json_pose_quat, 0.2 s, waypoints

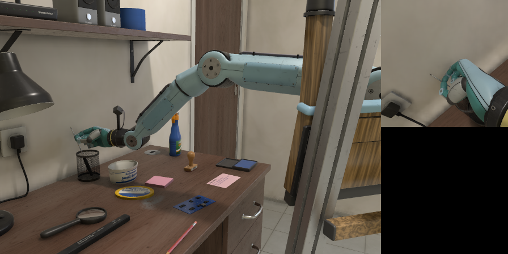R 828 653 149, -3 98 -21, 100 5 7, 0, tips 18 39 106, 19 51 108, 7 45 63, -10 43 56, -22 42 51. Camera -400 584 450, 94 -28 -21, -28 -96 1
{"arm": {"position": [0.828, 0.653, 0.149], "rotation": [0.435, -0.520, -0.580, -0.452], "gripper": 0.000, "thumb": [0.018, 0.039, 0.106], "index": [0.019, 0.051, 0.108], "middle": [0.007, 0.045, 0.063], "ring": [-0.010, 0.043, 0.056], "little": [-0.022, 0.042, 0.051]}}

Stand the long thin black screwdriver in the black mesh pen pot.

{"arm": {"position": [0.827, 0.653, 0.148], "rotation": [0.434, -0.521, -0.580, -0.451], "thumb": [0.017, 0.052, 0.099], "index": [0.023, 0.035, 0.093], "ring": [-0.010, 0.043, 0.057], "little": [-0.021, 0.042, 0.051]}}
